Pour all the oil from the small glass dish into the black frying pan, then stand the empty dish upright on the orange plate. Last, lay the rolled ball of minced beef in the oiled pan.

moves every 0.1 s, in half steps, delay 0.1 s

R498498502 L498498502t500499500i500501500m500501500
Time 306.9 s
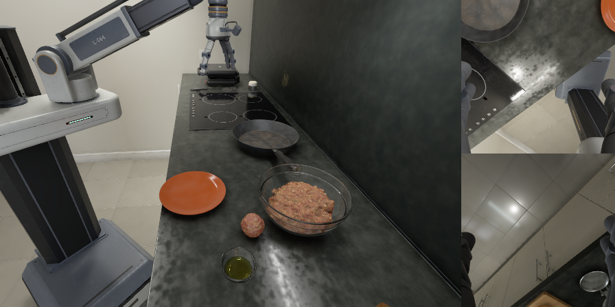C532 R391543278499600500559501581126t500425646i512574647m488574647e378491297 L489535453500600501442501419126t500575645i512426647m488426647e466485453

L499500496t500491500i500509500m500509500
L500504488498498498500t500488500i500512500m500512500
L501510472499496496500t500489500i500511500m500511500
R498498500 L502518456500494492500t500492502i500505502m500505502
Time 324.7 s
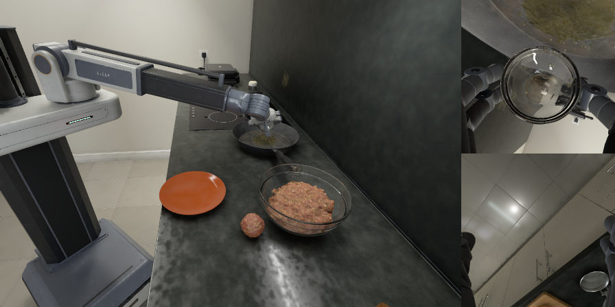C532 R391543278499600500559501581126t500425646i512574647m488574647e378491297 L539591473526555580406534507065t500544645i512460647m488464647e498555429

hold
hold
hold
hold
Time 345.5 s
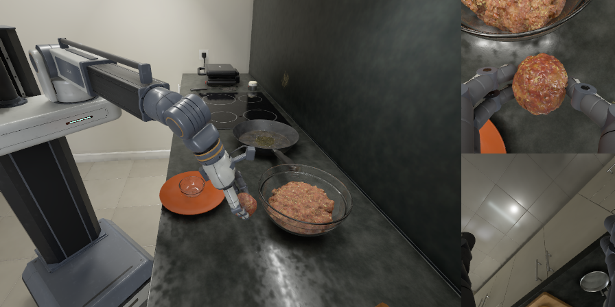C532 R391543278499600500559501581126t500425646i512574647m488574647e378491297 L510590349547588504508500400044t500533646i512472646m488472647e463536363

hold
hold
hold
hold
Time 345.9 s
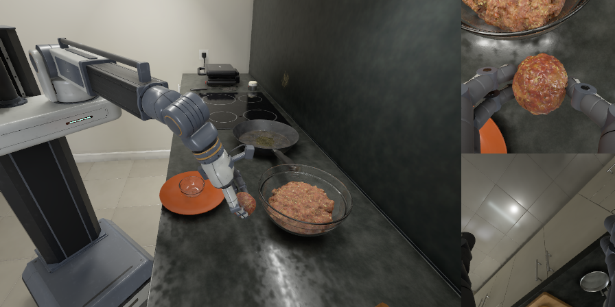C532 R391543278499600500559501581126t500425646i512574647m488574647e378491297 L510590349547588504508500400044t500533646i512472646m488472647e463536363

hold
hold
hold
hold
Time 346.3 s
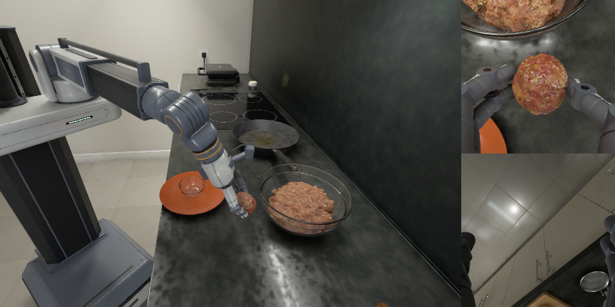C532 R391543278499600500559501581126t500425646i512574647m488574647e378491297 L510590349547588504508500400044t500533646i512472646m488472647e463536363

hold
hold
hold
hold
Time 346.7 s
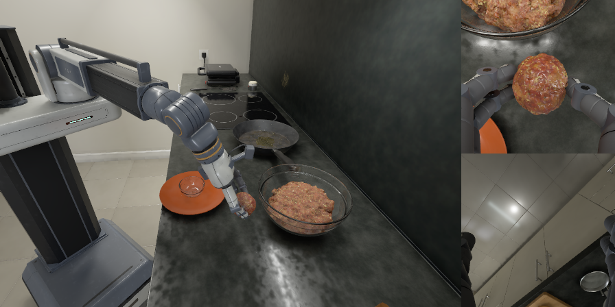C532 R391543278499600500559501581126t500425646i512574647m488574647e378491297 L510590349547588504508500400044t500533646i512472646m488472647e463536363

hold
hold
hold
hold
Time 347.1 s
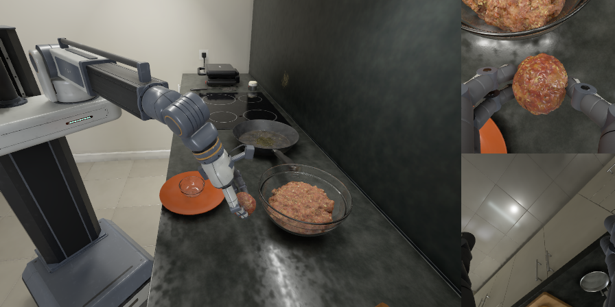C532 R391543278499600500559501581126t500425646i512574647m488574647e378491297 L510590349547588504508500400044t500533646i512472646m488472647e463536363

hold
hold
hold
hold
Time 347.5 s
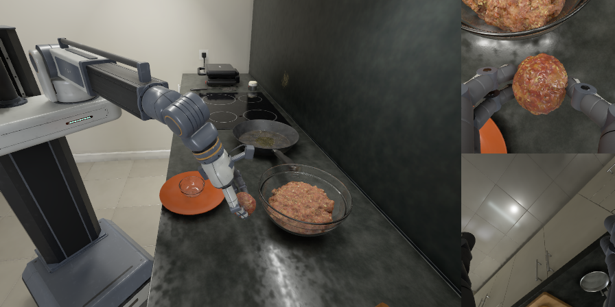C532 R391543278499600500559501581126t500425646i512574647m488574647e378491297 L510590349547588504508500400044t500533646i512472646m488472647e463536363

hold
hold
hold
hold
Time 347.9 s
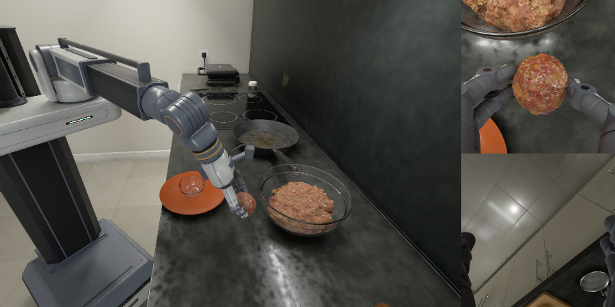C532 R391543278499600500559501581126t500425646i512574647m488574647e378491297 L510590349547588504508500400044t500533646i512472646m488472647e463536363

hold
hold
hold
hold
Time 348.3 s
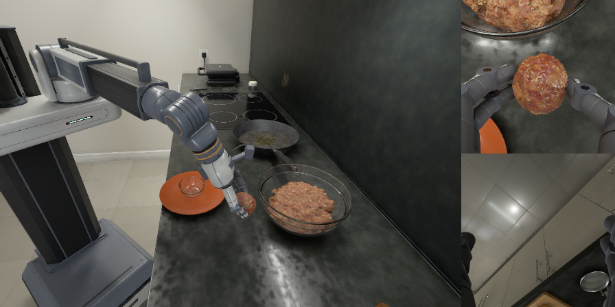C532 R391543278499600500559501581126t500425646i512574647m488574647e378491297 L510590349547588504508500400044t500533646i512472646m488472647e463536363

hold
hold
hold
hold
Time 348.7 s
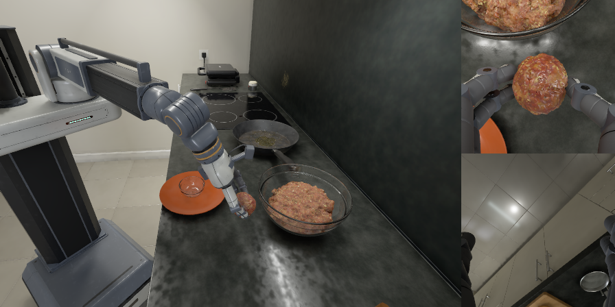C532 R391543278499600500559501581126t500425646i512574647m488574647e378491297 L510590349547588504508500400044t500533646i512472646m488472647e463536363

hold
hold
hold
hold
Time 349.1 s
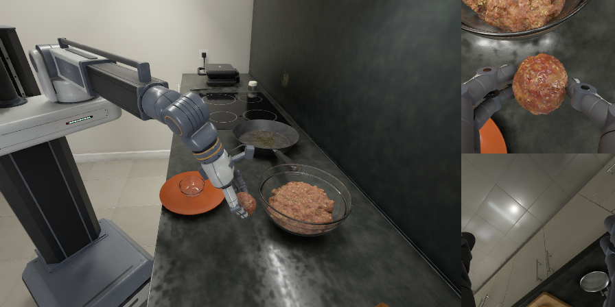C532 R391543278499600500559501581126t500425646i512574647m488574647e378491297 L510590349547588504508500400044t500533646i512472646m488472647e463536363

hold
hold
hold
hold
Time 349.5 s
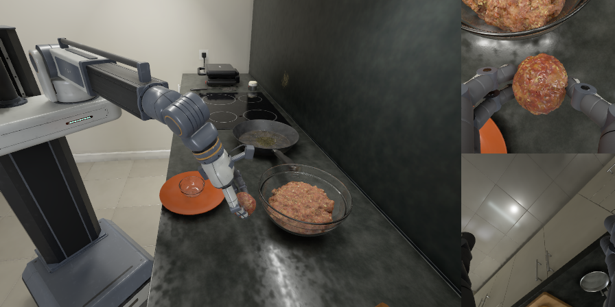C532 R391543278499600500559501581126t500425646i512574647m488574647e378491297 L510590349547588504508500400044t500533646i512472646m488472647e463536363

hold
hold
hold
hold
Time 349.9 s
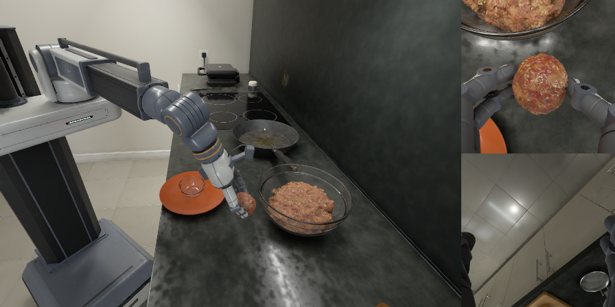C532 R391543278499600500559501581126t500425646i512574647m488574647e378491297 L510590349547588504508500400044t500533646i512472646m488472647e463536363

hold
hold
hold
hold
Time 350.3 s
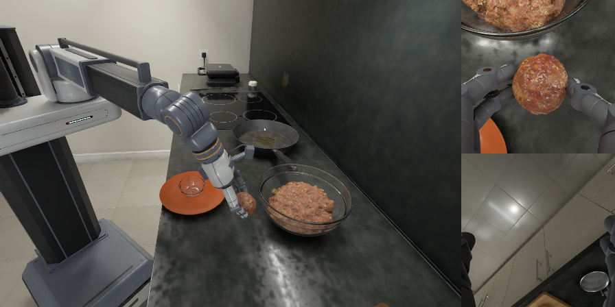C532 R391543278499600500559501581126t500425646i512574647m488574647e378491297 L510590349547588504508500400044t500533646i512472646m488472647e463536363

hold
hold
hold
hold
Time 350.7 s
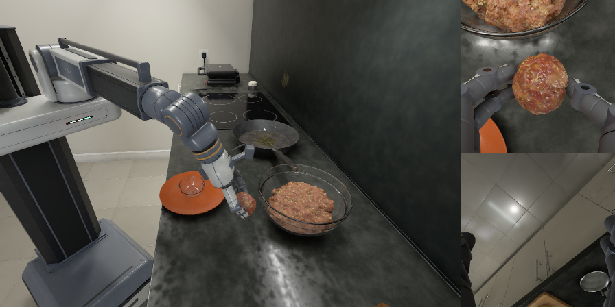C532 R391543278499600500559501581126t500425646i512574647m488574647e378491297 L510590349547588504508500400044t500533646i512472646m488472647e463536363

L497496516500498500500
L497494528500496500500
L495492538500494500500
L493492548500492500500
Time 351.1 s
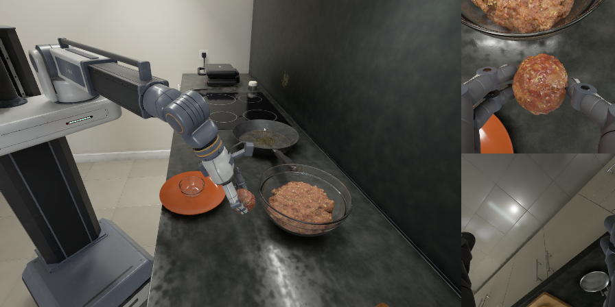C532 R391543278499600500559501581126t500425646i512574647m488574647e378491297 L510589354546588505510500401044t500533646i512472646m488472647e462536367

L494490566500490502500
L494488584500488502500
L494488599500486502500
L494488607500482502500
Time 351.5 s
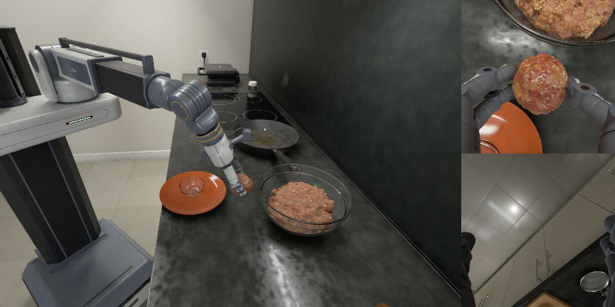C532 R391543278499600500559501581126t500425646i512574647m488574647e378491297 L509588371545589509519500402044t500533646i512472646m488472647e461534380

L497490611500482502500
L499490612499482504500
L504492611499482504500
L507492611500482502500
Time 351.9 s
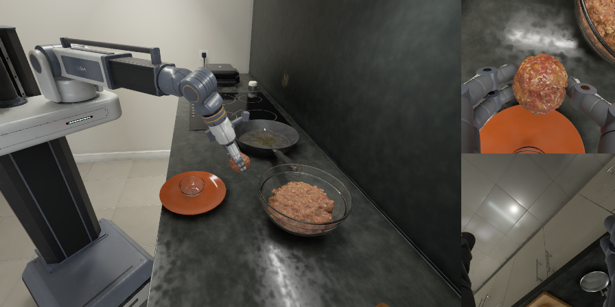C532 R391543278499600500559501581126t500425646i512574647m488574647e378491297 L509587395541590514532500405044t500533646i512472646m488472647e462532399

L512494610500482502500
L516496609500482502500
L522496608500482502500
L526498609500482502500
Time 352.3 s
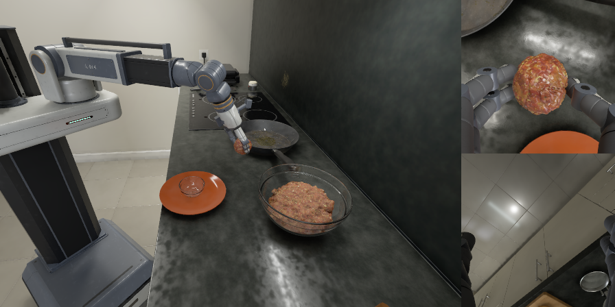C532 R391543278499600500559501581126t500425646i512574647m488574647e378491297 L512586419537591518545500411044t500533646i512472646m488472647e466532416

L533500606500482502500
L538504603500482502500
L544506600500482502500
L551508597500482502500
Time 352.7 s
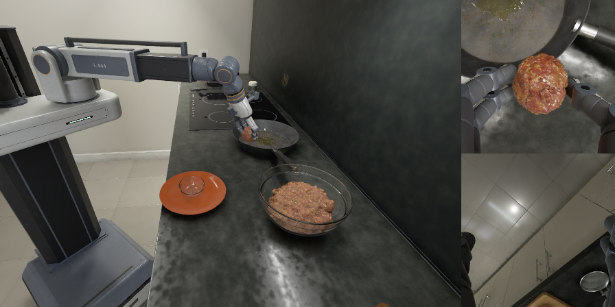C532 R391543278499600500559501581126t500425646i512574647m488574647e378491297 L522588445532592523558500418044t500533646i512472646m488472647e476532433

L556510594500482502500
L558512592500482502500
L553518585500484500500
L547528574500486500500
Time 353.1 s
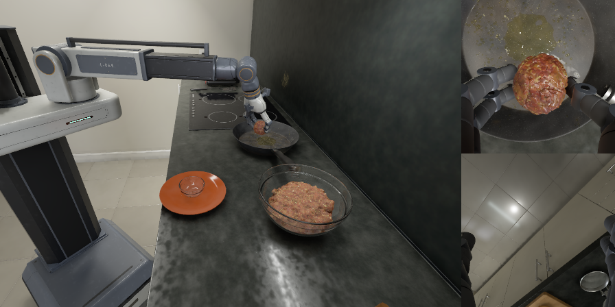C532 R391543278499600500559501581126t500425646i512574647m488574647e378491297 L533591462528593525567500426044t500533646i512472646m488472647e491535447

L531540551500490500500
L517548530500494500500
L506548513
L501540504
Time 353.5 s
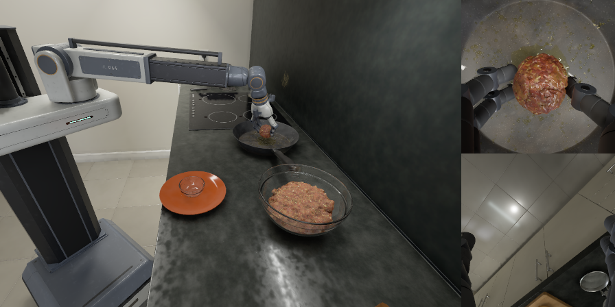C532 R391543278499600500559501581126t500425646i512574647m488574647e378491297 L539602470526593527570500429044t500533646i512472646m488472647e498544453

L498530500
L498516500
L496506499
hold
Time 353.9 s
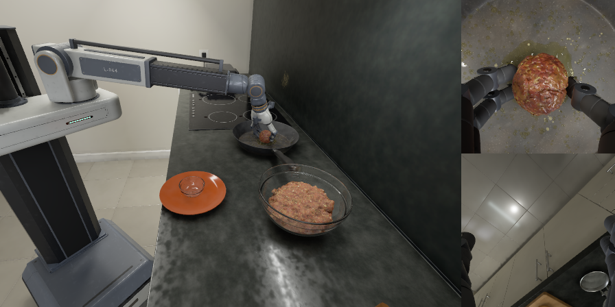C532 R391543278499600500559501581126t500425646i512574647m488574647e378491297 L539606470526593527570500429044t500533646i512472646m488472647e498548453

hold
hold
hold
hold
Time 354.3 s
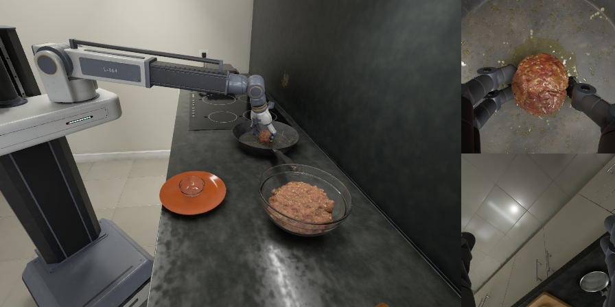C532 R391543278499600500559501581126t500425646i512574647m488574647e378491297 L539607469526593527570500429044t500533646i512472646m488472647e497548453

Li500501500
Lt500501500i500498500m500498500
Lt500507500i500491501m500491500
Lt500513500i500484500m500484500
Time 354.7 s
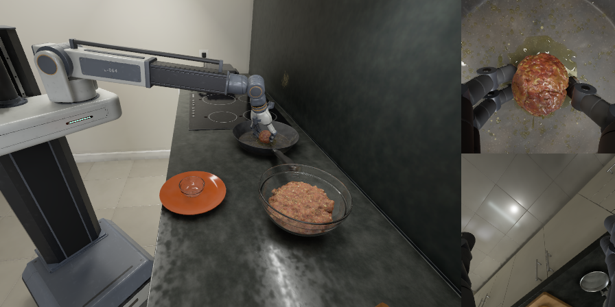C532 R391543278499600500559501581126t500425646i512574647m488574647e378491297 L539607469526593527570500429048t500535646i512469647m488469647e497548453

Lt500512500i500485500m500485500
Lt500508500
hold
hold
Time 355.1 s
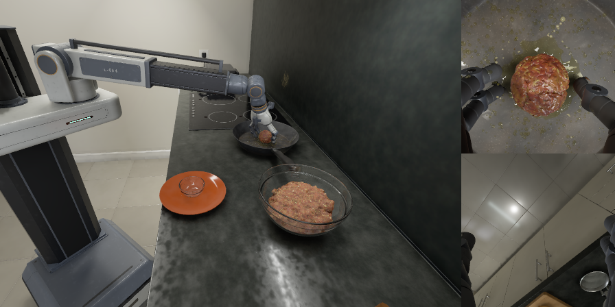C532 R391543278499600500559501581126t500425646i512574647m488574647e378491297 L539607469526593527570500429074t500546646i512455647m488455647e497548453

hold
L500490502
L500480502
L498462502
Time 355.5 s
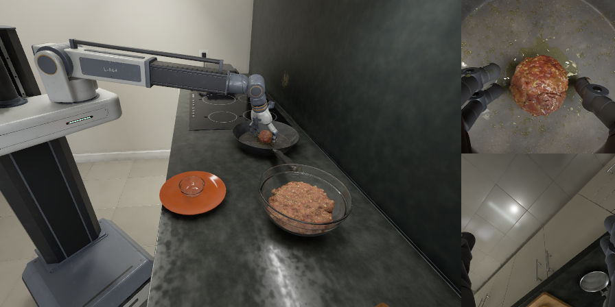C532 R391543278499600500559501581126t500425646i512574647m488574647e378491297 L539604470526593527570500429075t500547646i512455647m488455647e498547453

L498444500
L496428499
L492420500
L478416500
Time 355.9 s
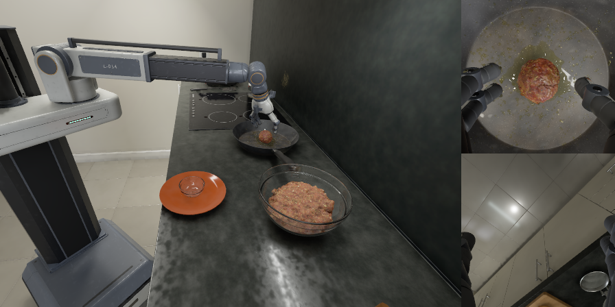C532 R391543278499600500559501581126t500425646i512574647m488574647e378491297 L538589470527593527570500429075t500547646i512455646m488455647e497535453

L462416497
L454424495
L454438497
L464456499
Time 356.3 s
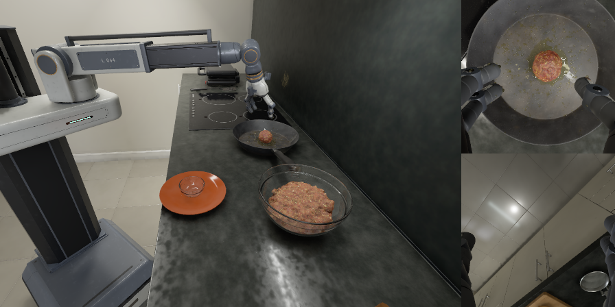C532 R391543278499600500559501581126t500425646i512574647m488574647e378491297 L529575469527593527570500429075t500547646i512455646m488455647e488522453

L476472499
L488486500
L496492499
hold
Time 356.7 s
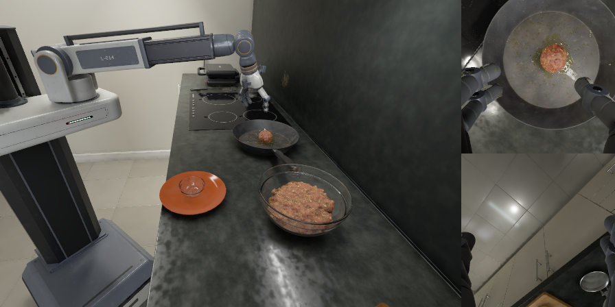C532 R391543278499600500559501581126t500425646i512574647m488574647e378491297 L526572469526593527570500429075t500547646i512455646m488455647e485519452

hold
hold
hold
hold
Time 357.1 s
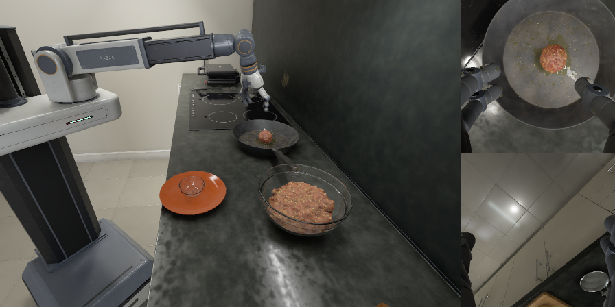C532 R391543278499600500559501581126t500425646i512574647m488574647e378491297 L526572468526593527571500429075t500547646i512455646m488455647e485518452

L498498502
hold
hold
hold
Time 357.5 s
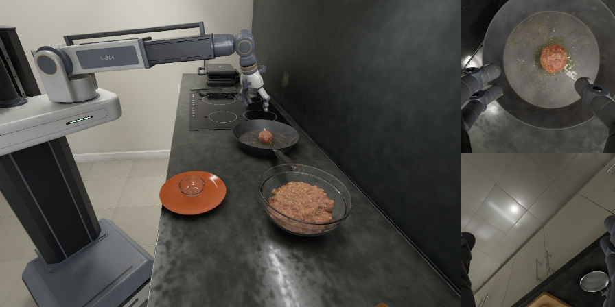C532 R391543278499600500559501581126t500425646i512574647m488574647e378491297 L526572469526593527571500429075t500547646i512455646m488455647e485519452

hold
hold
hold
hold
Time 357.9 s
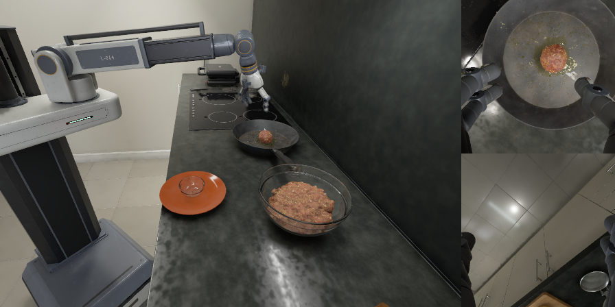C532 R391543278499600500559501581126t500425646i512574647m488574647e378491297 L526572469526593527571500429075t500547646i512455646m488455647e485519452

hold
hold
hold
hold
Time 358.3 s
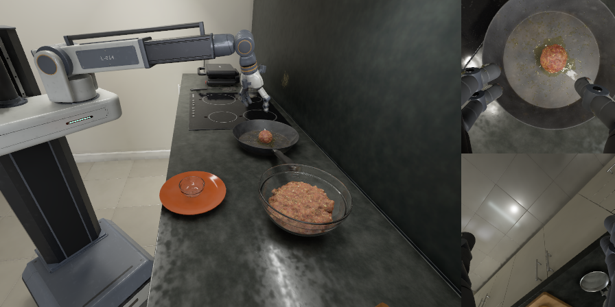C532 R391543278499600500559501581126t500425646i512574647m488574647e378491297 L526572469526593527571500429075t500547646i512455646m488455647e485519452

hold
hold
hold
hold
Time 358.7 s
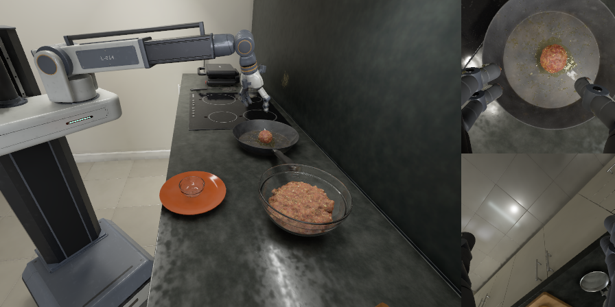C532 R391543278499600500559501581126t500425646i512574647m488574647e378491297 L526572469526593527571500429075t500547646i512455646m488455647e485519452

hold
hold
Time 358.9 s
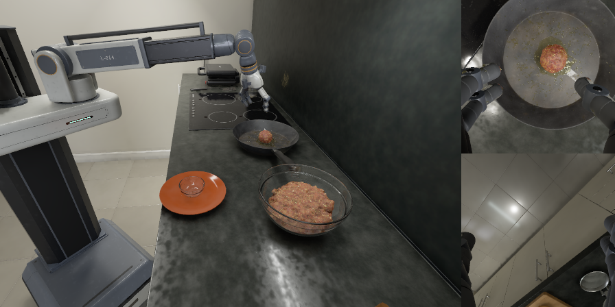C532 R391543278499600500559501581126t500425646i512574647m488574647e378491297 L526572469526593527571500429075t500547646i512455646m488455647e485519452

hold
hold
hold
hold
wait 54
done
